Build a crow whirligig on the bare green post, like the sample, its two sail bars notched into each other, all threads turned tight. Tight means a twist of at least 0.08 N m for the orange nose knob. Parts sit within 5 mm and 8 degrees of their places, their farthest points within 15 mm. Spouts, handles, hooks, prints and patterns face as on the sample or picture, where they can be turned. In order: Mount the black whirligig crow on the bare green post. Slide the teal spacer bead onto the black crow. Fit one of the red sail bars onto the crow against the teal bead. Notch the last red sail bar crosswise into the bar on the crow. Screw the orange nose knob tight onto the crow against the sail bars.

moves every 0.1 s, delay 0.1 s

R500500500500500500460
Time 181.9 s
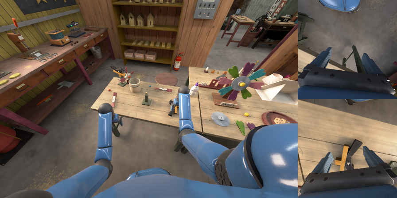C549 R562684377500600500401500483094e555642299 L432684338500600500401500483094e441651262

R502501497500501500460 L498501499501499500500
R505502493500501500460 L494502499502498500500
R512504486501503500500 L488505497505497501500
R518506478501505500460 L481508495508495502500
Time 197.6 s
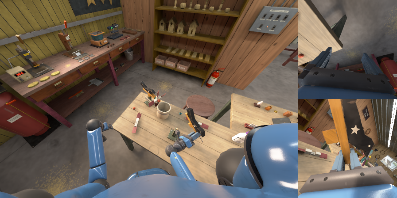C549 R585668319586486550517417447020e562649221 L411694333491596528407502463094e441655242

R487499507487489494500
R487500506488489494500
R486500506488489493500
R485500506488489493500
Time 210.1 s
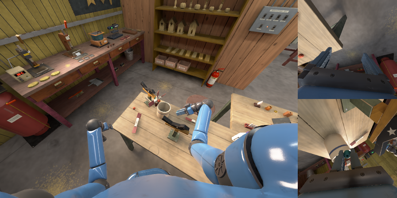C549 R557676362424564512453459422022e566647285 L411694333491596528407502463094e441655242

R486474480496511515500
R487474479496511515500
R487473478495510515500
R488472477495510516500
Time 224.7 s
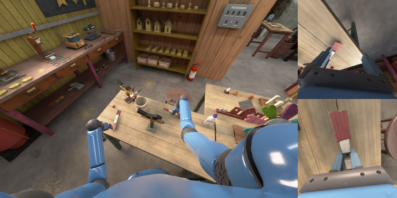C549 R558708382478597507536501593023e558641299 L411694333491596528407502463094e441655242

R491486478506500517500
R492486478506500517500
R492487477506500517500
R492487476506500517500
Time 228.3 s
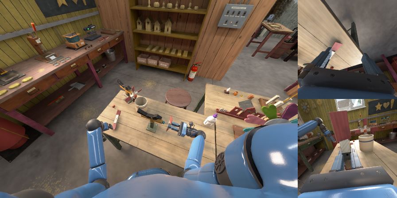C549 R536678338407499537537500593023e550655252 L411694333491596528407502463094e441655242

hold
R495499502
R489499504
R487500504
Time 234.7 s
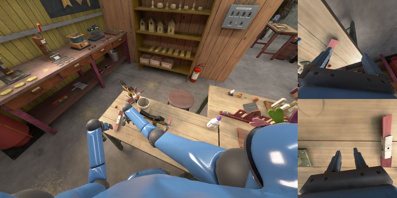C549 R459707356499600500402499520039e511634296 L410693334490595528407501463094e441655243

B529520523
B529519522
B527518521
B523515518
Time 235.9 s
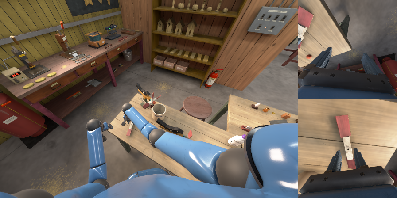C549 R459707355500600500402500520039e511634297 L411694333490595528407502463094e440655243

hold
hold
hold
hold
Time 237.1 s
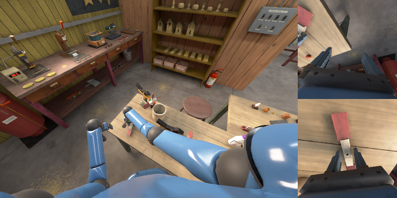C549 R459716355500600500402500520039e510631298 L411694333491596528407502463094e441655242

R500499500500500500475
hold
hold
hold
hold
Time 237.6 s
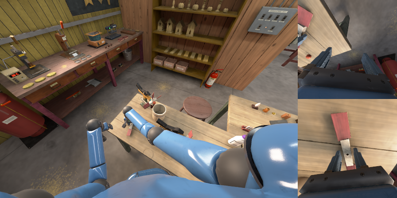C549 R459715355500600500402500520036e509631298 L411694333491596528407502463094e441655242

hold
hold
R500500500
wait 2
R501497500
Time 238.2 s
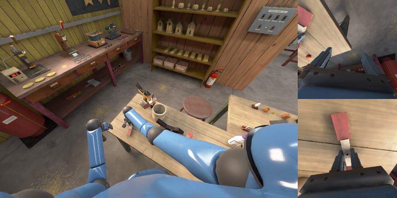C549 R459715355500600500402500520023e509631298 L411694333491596528407502463094e441655242

R502495498
R505493495500499502500
R509492490500499504500
R515490484500499506500
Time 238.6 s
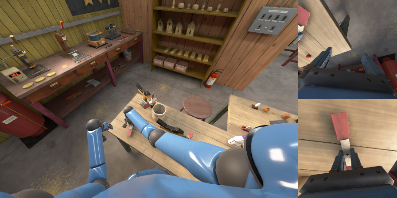C549 R461713353498600500402498519023e512634296 L411694333491596528407502463094e441655242

R520489479500498508500
R525489473500498510500
R529490467501498511500
R532491464501497512500
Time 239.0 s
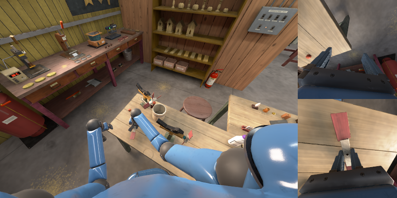C549 R470708343485599501403485517023e526646282 L411694333491596528407502463094e441655242

R533491463500497512500
R531492465500497511500
R528492468501498510500
R523493474501498508500
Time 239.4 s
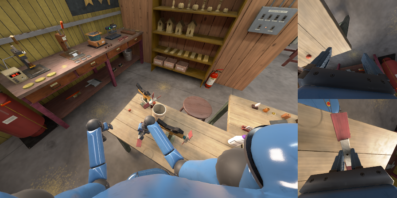C549 R484704328468595501406468513023e543654262 L411694333491596528407502463094e441655242

R517495480500499506500
R511497486500499505500
R507498491
R504499496500500501500
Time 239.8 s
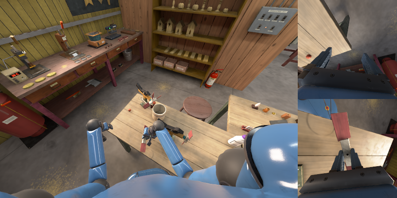C549 R491702320459591501409459511023e551655250 L411694333491595528407502463094e441655242

hold
hold
hold
B492497498
B479492493
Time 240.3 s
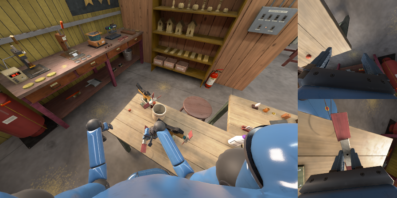C549 R491702319459591501410459511023e552655248 L411694333491596528407502463094e441655242

B466487489
B457483487
B453482486
B455483486
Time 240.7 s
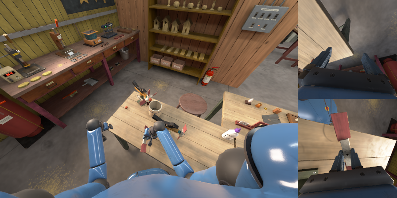C550 R492702318459591500409459511023e553655246 L412695332491596528407502463094e442655240

B463486488
B476490492
B491496496
hold
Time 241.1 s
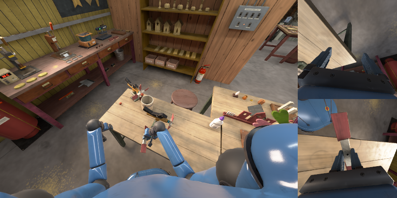C549 R491701321458591502410458510023e551655251 L410693334490595529407501463094e439655245

hold
hold
hold
hold
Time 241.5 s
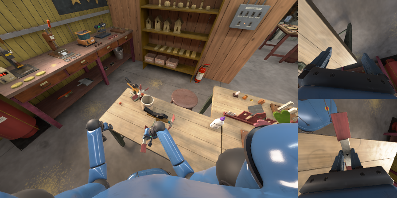C550 R492702318459591501409459511023e553655246 L412695332491596528407502463094e442655240

hold
hold
hold
hold
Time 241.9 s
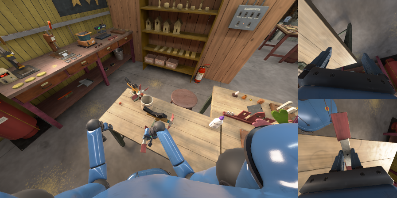C549 R491702320459591501410459511023e552655249 L411694333490595528407502463094e440655243

R504498500500500501500
R511493497501500503500
R520488493503500506500
R527483492504500509500
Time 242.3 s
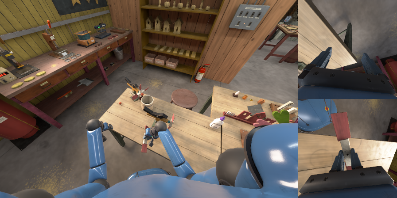C549 R494701319457590501410457511023e553655245 L411694333491596528407502463094e442655242

R530480490504499511500
R528479490505497513500
R522482491505495514500
R518487493504493514500
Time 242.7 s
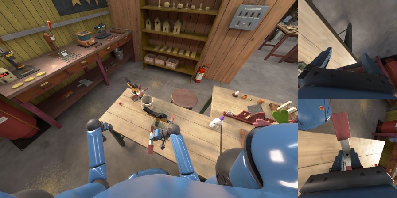C549 R506692315442581506419442505023e553653233 L411694333491595528407502463094e441655242

R518498495502492513500
R521509497501492513500
R526518499500493512500
R531524498499495509500
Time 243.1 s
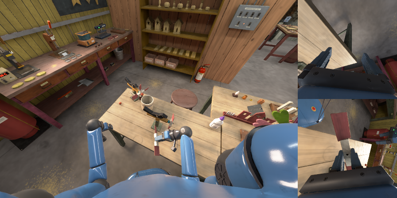C549 R515691312426567502433426494023e548653232 L411694333491595528407502463094e441655242

R535528494498498507500
R536529492498502507500
R535526491498505507500
R532522491498508508500
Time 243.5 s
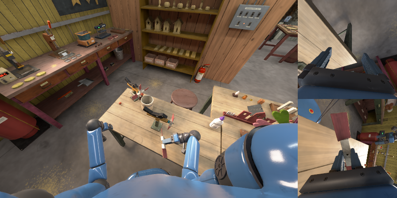C549 R529702310417555499445417494023e545654240 L411694333491596528407502463094e441655242

R528515496499510509500
R524507502500512509500
R519499511501512510500
R515491519502512511500
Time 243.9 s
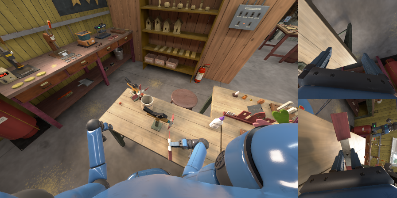C549 R542709309410543512457410502023e545655246 L411694333491595528407502463094e441655242

R514483526502512512500
R512477529503511512500
R511471532504510513500
R511468533504510514500
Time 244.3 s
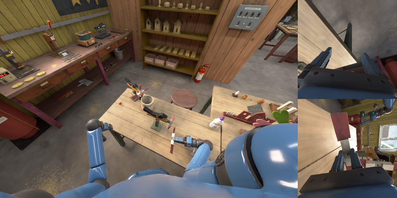C549 R548702319408525529475403505023e550655251 L411694333491596528407502463094e441655242

R510469530503508513500
R509473526503506512500
R506480518502504509500
R504487511501503505500
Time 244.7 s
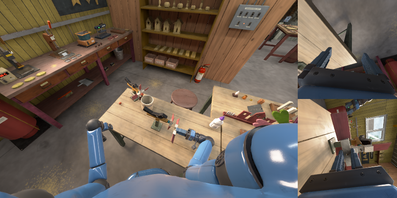C549 R553689333409505541495400501023e555655256 L411694333491596528407502463094e441655242

R502493505501501502500
R500498501501500501500
hold
R500500499
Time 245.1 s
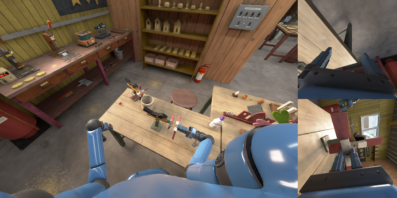C549 R554685336410500543500400500023e556655257 L411694333491596528407502463094e441655242

hold
hold
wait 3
R499495500
R498490500
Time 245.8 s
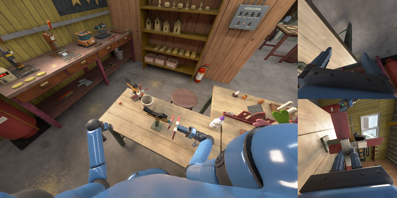C549 R554685336410500543500400500023e555655257 L411694333491596528407502463094e441655242

R497488501500501500500
R496489501
R496489500
R497489501
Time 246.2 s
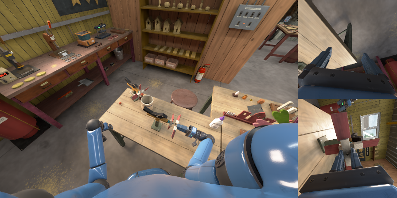C549 R553681336410500544500400500023e553655255 L411694333491596528407502463094e441655242

R496494502499500500500
R495498503
R494500503
R495500502
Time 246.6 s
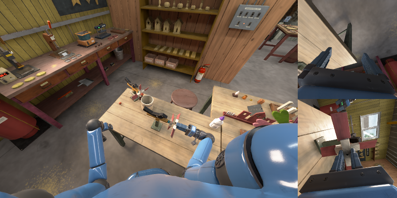C549 R551678337410501544500400501023e552655254 L411694333491596528407502463094e441655242

R497500501
hold
hold
hold
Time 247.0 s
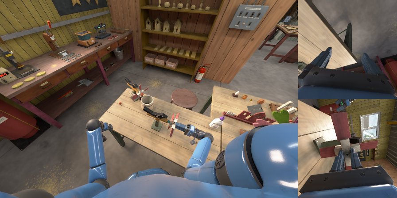C549 R549678338410501544500400501023e552655254 L411694333491596528407502463094e441655242

R497500502
R493499503
R491499504
R492500504
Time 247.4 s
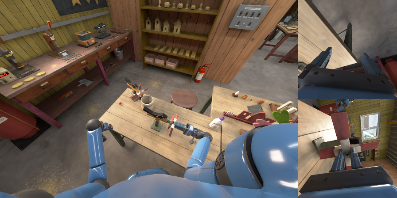C549 R547678338410501544500400501023e552655253 L411694333491596528407502463094e441655242

R493500503502500499500
R494500502503500499500
R496500502502500499500
hold
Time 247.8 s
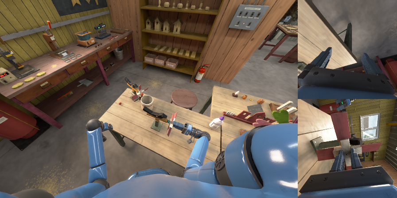C549 R545678340410500544499400498023e551655253 L411694333491595528407502463094e441655242

hold
hold
R499500500
hold
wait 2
